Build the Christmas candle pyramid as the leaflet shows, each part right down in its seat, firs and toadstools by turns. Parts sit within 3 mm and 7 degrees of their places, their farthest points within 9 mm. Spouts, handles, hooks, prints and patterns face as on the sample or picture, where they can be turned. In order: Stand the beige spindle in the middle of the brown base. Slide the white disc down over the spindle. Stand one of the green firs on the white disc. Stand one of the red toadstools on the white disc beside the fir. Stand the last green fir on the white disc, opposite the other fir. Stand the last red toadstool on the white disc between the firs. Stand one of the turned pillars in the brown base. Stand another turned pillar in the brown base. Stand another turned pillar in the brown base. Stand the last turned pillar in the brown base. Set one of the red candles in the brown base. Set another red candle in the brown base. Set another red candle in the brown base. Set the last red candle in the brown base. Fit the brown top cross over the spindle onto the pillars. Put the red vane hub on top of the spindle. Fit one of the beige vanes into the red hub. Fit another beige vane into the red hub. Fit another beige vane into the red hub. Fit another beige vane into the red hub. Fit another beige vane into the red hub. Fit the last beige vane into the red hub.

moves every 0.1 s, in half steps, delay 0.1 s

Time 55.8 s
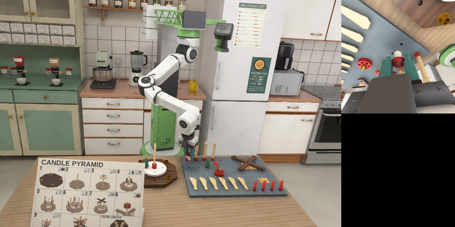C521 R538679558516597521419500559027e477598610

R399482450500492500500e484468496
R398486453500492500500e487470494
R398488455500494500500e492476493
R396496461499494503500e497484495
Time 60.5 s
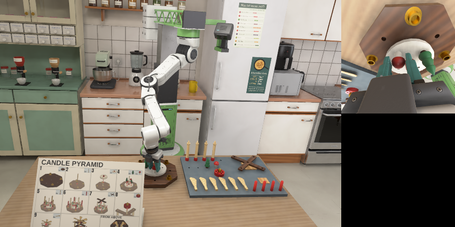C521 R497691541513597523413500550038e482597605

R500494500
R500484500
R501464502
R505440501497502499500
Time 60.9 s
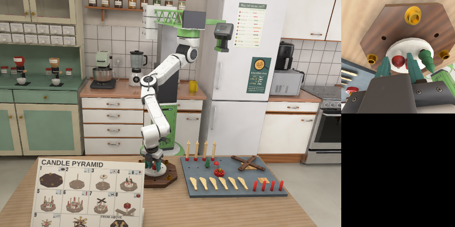C521 R497689541513597523413500550038e480596606

R517430497496504500500e464460509
R539442496497508502500e479468503
R564466495494512506500e492486502
R583488500489518509500e498502504
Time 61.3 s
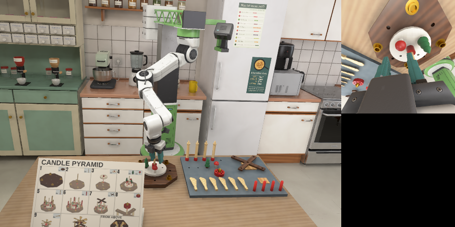C521 R503677541512597519416500554038e475590608

R597500511487522510500e500508504
R602506524485524511500
R601504534484526512500
R598502540485528514500
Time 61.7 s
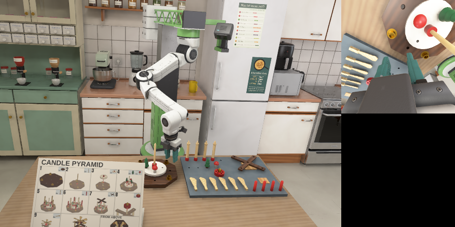C521 R523676544506599508426500567038e475593609

R598502545487528514500e522524494
R595502549487528514500e531524486
R594500550486526515500e541528483
R590500552487526517500e553532476
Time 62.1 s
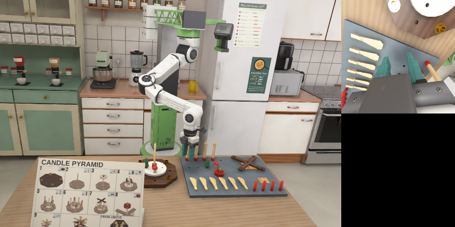C521 R544677554496600497441500580038e482599606

R591500553489528518500e565534472
R587500554491528517500e575534470
R579502549493524516500e575530475
R563514540494520513500e569528483
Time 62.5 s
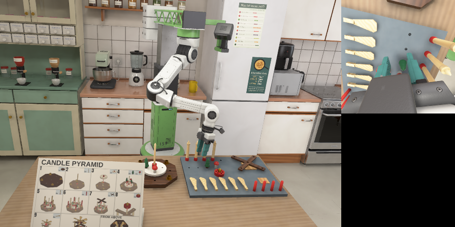C521 R561677563484598492455500589038e492604602

R541522527496514509500
R520528514499506505500
R507524505
R501514502
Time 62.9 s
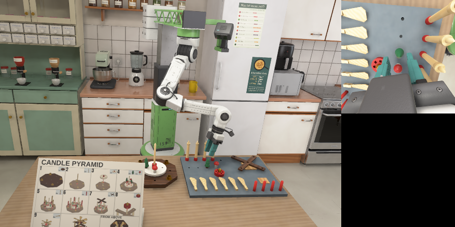C521 R570682570476597491465500594038e504610600

hold
hold
R500506500
R500516500
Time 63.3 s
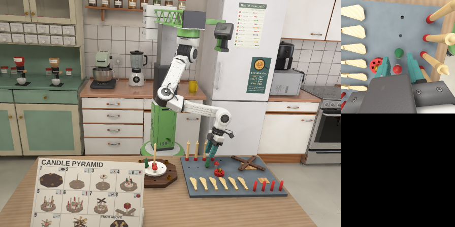C521 R571683570476597491465500594038e504610600

R500532500
R500544500
R500550500e510514506
R500548500
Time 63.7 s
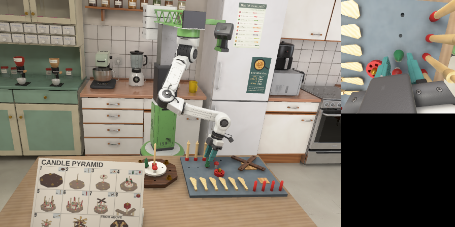C521 R570692570476597491465500594038e506613602

R500538500
R500524500e506520515
Re503516512
hold
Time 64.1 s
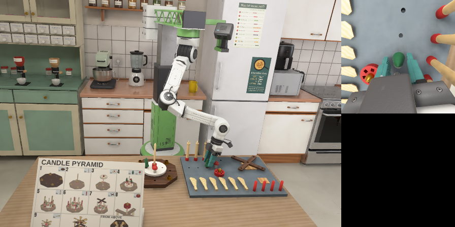C521 R571698570476597491465500594038e508617604

hold
R498500501500502500461
hold
R500500500500500500500
hold
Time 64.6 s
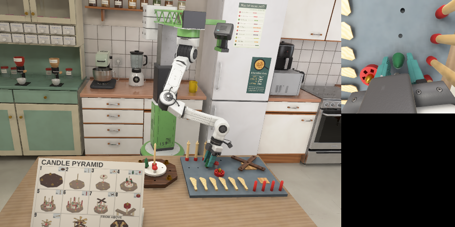C521 R570698570476597491465500594032e508617604

hold
hold
R500496500
R500486500
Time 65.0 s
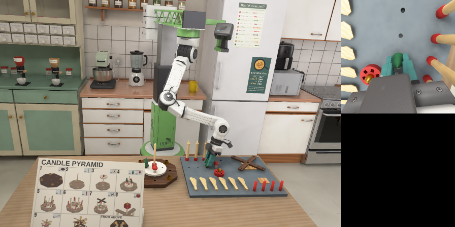C521 R570698570476597491465500594022e508617604

R498470501
R489446497e479478491
R477428493500498500500e465466488
R452432482500496500500e449464495
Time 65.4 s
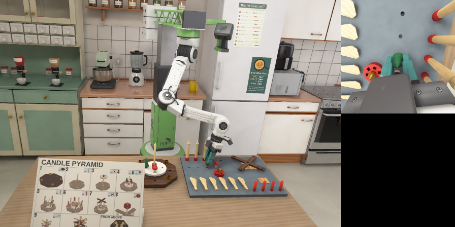C521 R569689569476597491465500594022e503613603

R427450473500494500500e436464505
R406470467501494502500e428464516
R397486465501492502500e428466523
R395494466500492500500e428466528
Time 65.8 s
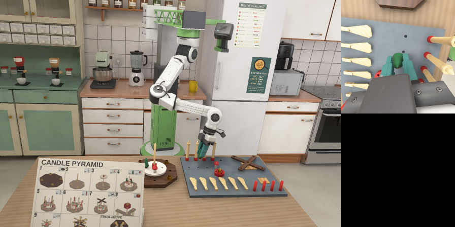C521 R552680563476597490461500592022e489605606

R392494470500492500500e430466531
R392492473500492500500e434466534
R391490476500492500500e436464537
R391490480500492500500e442464539
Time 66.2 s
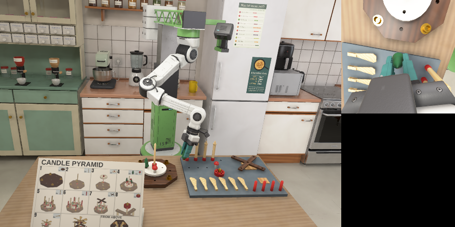C521 R532679557477597488456500590022e477600611

R397494486500492500500e449468539
R414512492500494500500
R439530494500496500500
R468536498
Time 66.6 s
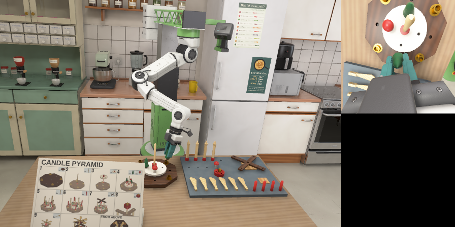C521 R509680554478597487451500587022e466594620

R488530500
R496518500
R500506500
hold
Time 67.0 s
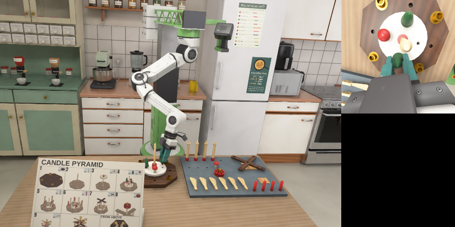C521 R506685554478597487450500587022e467597621

hold
R504504500498500508500
R507508500498500517500
R507510500498500520500e525504472
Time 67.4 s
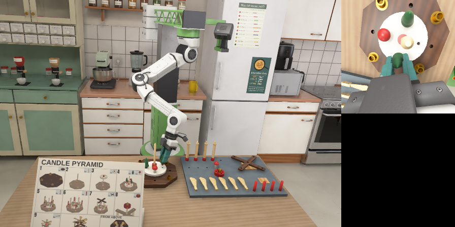C521 R507686554474596486450499587022e467597621

R505510501497500518500
R504512500498500513500
R503514501
R500512500
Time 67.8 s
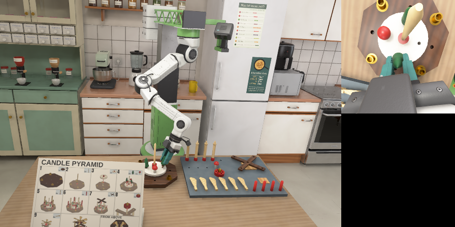C521 R508688554463592485451494587022e472599616

R500510500
R500510500
R500508500
R500506500
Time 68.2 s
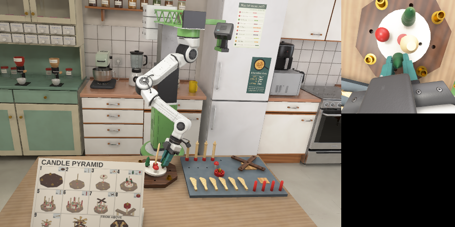C521 R508691554464592485451494587022e473600616

R500504500
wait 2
R498506501
R498512501
R498514501
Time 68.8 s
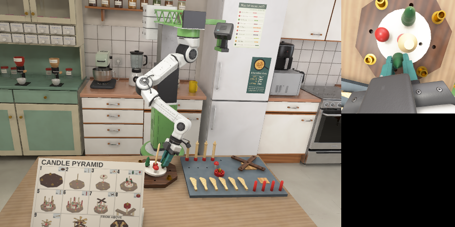C521 R508691554463592485451494587022e474601616

R498514501
R498512501
R498510501501500497500
R496504500501500490500
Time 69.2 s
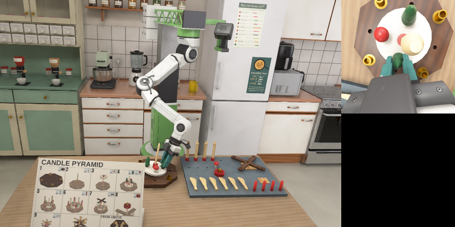C521 R508692554463592485451494587022e474601616

R495498499502500483500e478490518
R493494500501500478500
R493490500502500480500
R496492500502500487500
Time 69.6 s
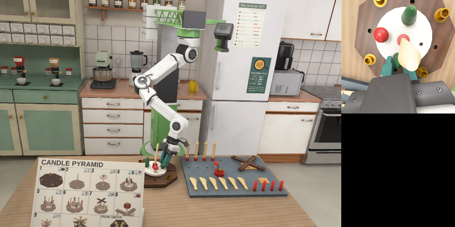C521 R507691554475596486450500587022e469600620

hold
hold
R500500500500500500515
hold
hold
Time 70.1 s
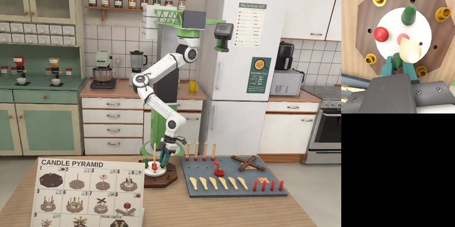C521 R506691554478597487450501587022e468599621

hold
hold
hold
R500496500
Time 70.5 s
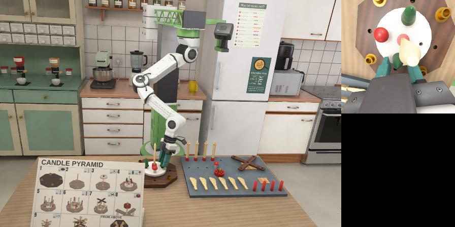C521 R506691553478597487450501587037e468599621

R500486500
R500470500
R500442500e482466497
R503418501500500500504e478452494
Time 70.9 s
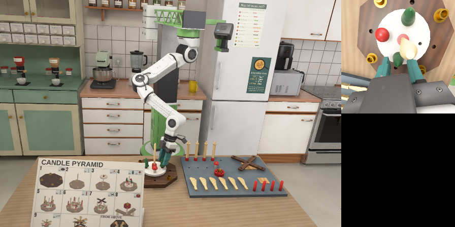C521 R506686554478597487450501587037e466596621

R515414503500496500500e482452492
R534426506500488500500e492460486
R560454507501480502500e508476474
R584482509501472502500e525496464
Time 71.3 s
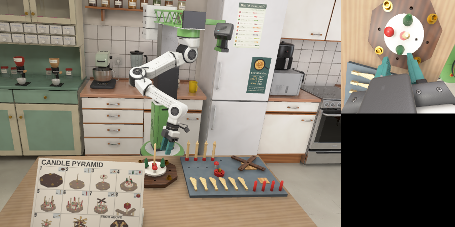C521 R511670554479597485445501584041e465587618

R602502512500468500500e537510460
R609512515500466500500e545516458
R612516518500464500500e552516454
R612518521500462500500e555520456
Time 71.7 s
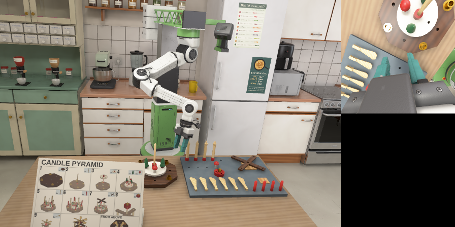C521 R533670557483597481427500568041e474590609

R611516523500462500500e558518457
R610516526502464499500e563516457
R609516529500464500500e566516459
R608518530500464500500e569518464
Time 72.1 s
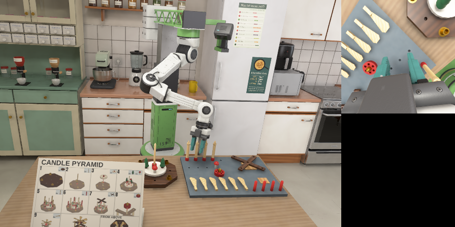C521 R557674562488597477411500546041e487594599

R605518534500466500500e571520468
R597524536500468500500e568520474
R575538530500474500500e558526485
R551552519499484498500e545530497
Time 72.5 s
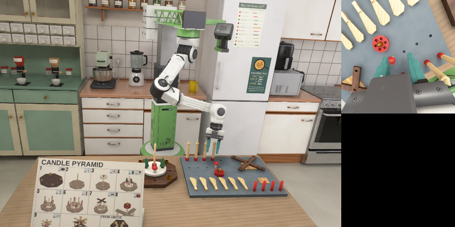C521 R576678568493597475403500525041e499597594

R525548511499492498500
R509534504
R501518502
R500506500
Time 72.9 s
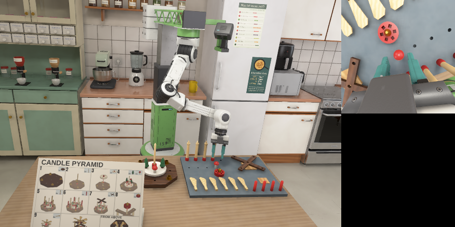C521 R583688571496596474401500517041e506603595

hold
hold
R500508500
R498518501
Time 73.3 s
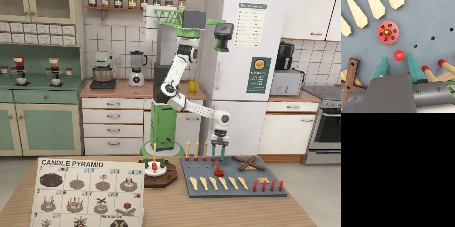C521 R584689571496596474401500517041e506603595

R498532501
R499542498
R500538500e511512503
R500524500500498500500e509506499
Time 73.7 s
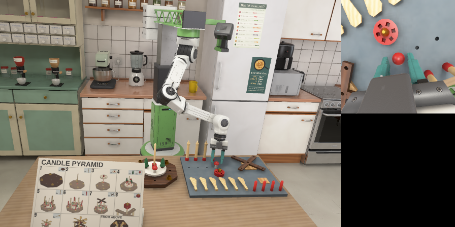C521 R583696571496597474401500517041e507607597

R500510500
hold
hold
R500498500500500500460
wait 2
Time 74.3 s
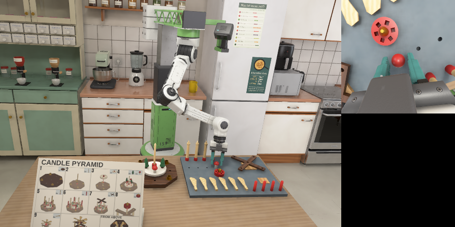C521 R583698571496597474401500516041e508607597

hold
hold
hold
hold
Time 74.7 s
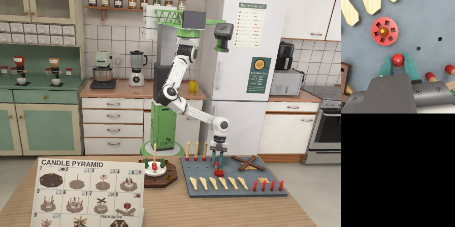C521 R583698571496597474401500516028e508607597

R500488500
R498472501
R495448499
R485428495e474460487
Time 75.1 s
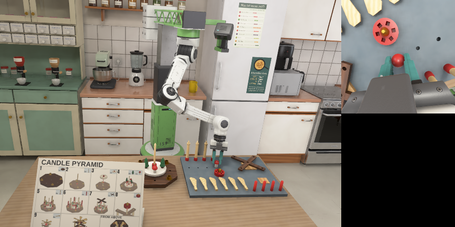C521 R583694571496596474401500516027e506605596

R466418490501502502500e458446487
R446422483e442444497
R426438476502504499500e427448510
R409458472e420452521
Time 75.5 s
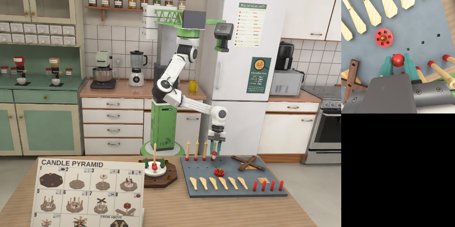C521 R575678568495597474401500517027e494594595

R401476472500502500500e420458530
R399484473500502500500e426462536
R398488476500504500500e429464541
R396490480501504502500e433466544
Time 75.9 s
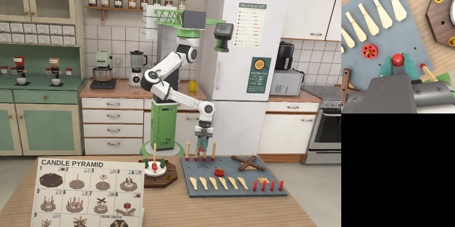C521 R556673563496597475402500519027e482587600

R394494485501504502500e437468546
R393496488e438470552
R394498492498504501500e442470555
R395500499e447470556
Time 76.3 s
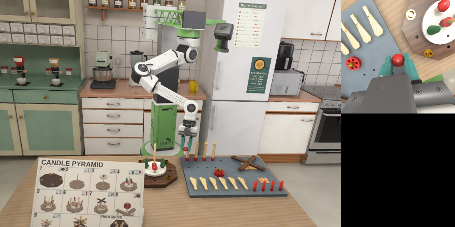C521 R533671559494597475402500521027e468580611

R395504506500502500500e451474559
R395508510500504500500e455474558
R400518514
R407526515500502500500e467510563
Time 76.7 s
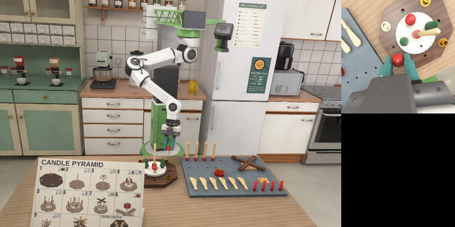C521 R508673561494597475403500524027e455573626

R427544515500502500500e480544560
R455556510e494566550
R480550505e505564532
R492536502e507546519
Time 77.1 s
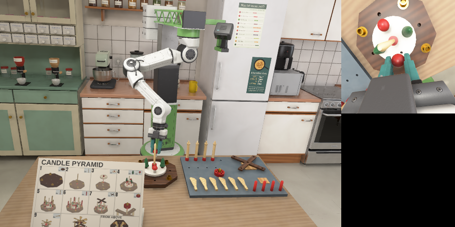C521 R495683563494597475403500525027e453585637

R498516501e504522507
hold
hold
hold
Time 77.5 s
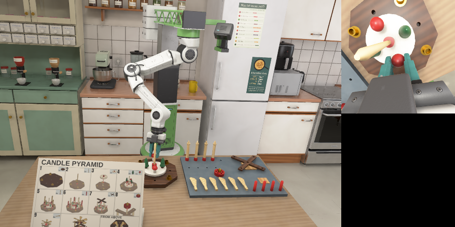C521 R494686563493597475403500525027e453587638

R501504502492500498500
R500508504483500498500
R499508505480500498500
R500508504480500498500
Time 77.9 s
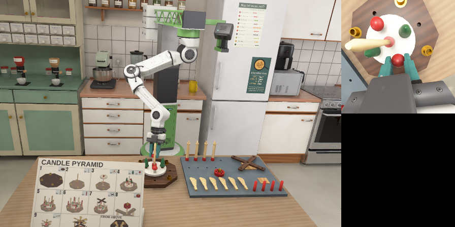C521 R494687564494594468403503525027e453590642

R500512504487500498500
R501514502
R500512500
R499510503
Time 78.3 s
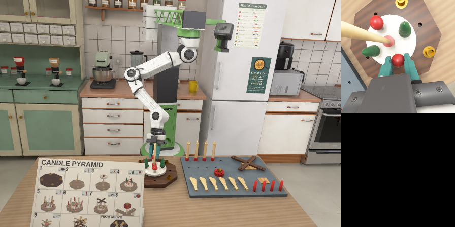C521 R494690564495592461403506525027e453597649

R499510503
R498510501
hold
R500504500
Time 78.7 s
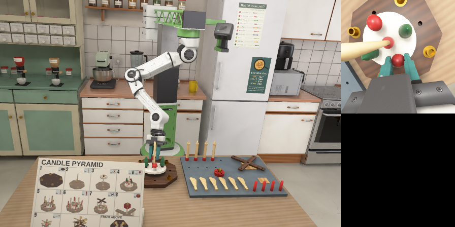C521 R494691565495592461403506525027e454598650

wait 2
R500508500
R500512500
R499514498
R499516498
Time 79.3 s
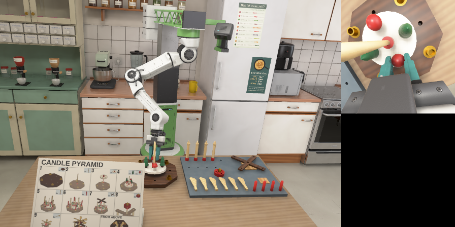C521 R494692565495592461403506525027e454599650

hold
hold
R500506496510500501500e505498481
R501500495518500503500e506494466
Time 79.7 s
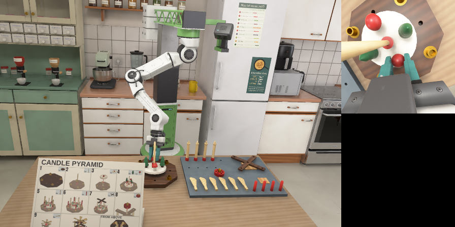C521 R494693565495592461403506525027e455599649

R500494493521500504500
R502492492520502502500
R501492495
hold
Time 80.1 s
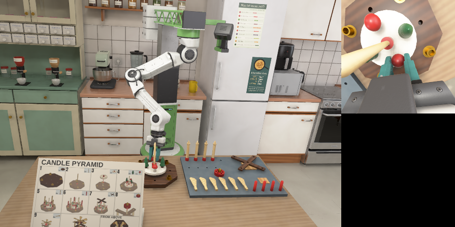C521 R494691563493596475403500526027e455595640

hold
hold
R500500500500500500511
hold
hold
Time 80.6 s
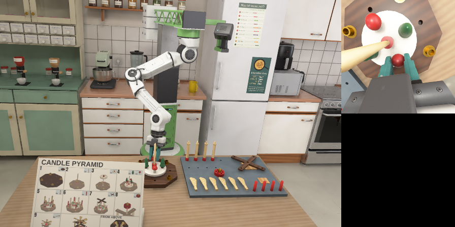C521 R494691563493597475403500526027e455595641

hold
hold
hold
R500498500
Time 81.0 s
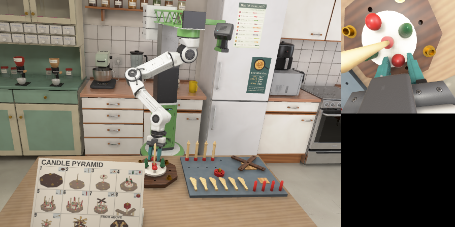C521 R494691563493597475403500526038e455595641

R500488500
R500474500
R501452502
R506432503502500499485
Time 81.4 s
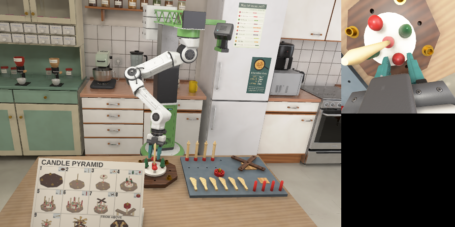C521 R494686563493596475403500526038e454592641

R524422509504498500500
R542424517508498498500e489446481
R566440526510496497500
R582460533512494497500
